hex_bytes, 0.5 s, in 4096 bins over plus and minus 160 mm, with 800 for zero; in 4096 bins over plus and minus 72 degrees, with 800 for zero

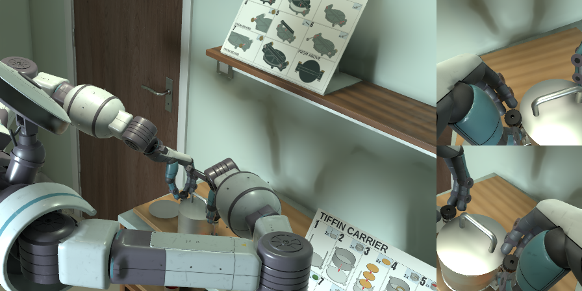R 61 1084 1607, -21 97 10, 48 2 88, 29, tips 21 35 152, 34 84 154, 9 84 153. L -43 1082 1725, 18 96 -19, -68 -2 -73, 30, tips 22 -34 152, 33 -85 155, 9 -84 154. Base. Camera 2075, 3 47 88, 100 -7 0

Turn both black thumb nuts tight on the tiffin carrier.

7FB80C7F38A9807553BBB8007F480380080080080080080C81A8187FA93680F38CBAD80080080080080080080180380E800800800
